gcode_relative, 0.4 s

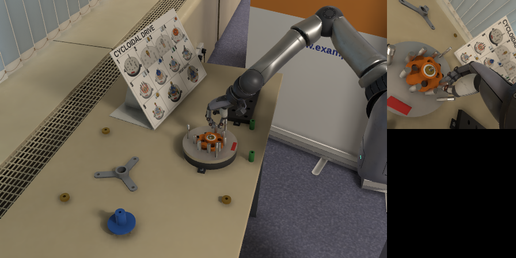R 544 -153 76, 0 0 -100, 100 -10 0, 8, tips 12 29 105, 21 49 105, 5 50 106, -8 35 48. Base. Camera 306 917 903, 22 -76 -61, -96 -28 0

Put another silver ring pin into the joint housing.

G91 G1 X-1.4 Y-18.9 Z29.6 A0.1 B0.0 C-3.7 S19.1
M100 (thumb) 0.0 -5.2 0.1
M100 (index) 0.0 3.4 0.1
M100 (middle) 0.0 3.3 -1.0
M100 (ring) 0.0 -1.0 5.7
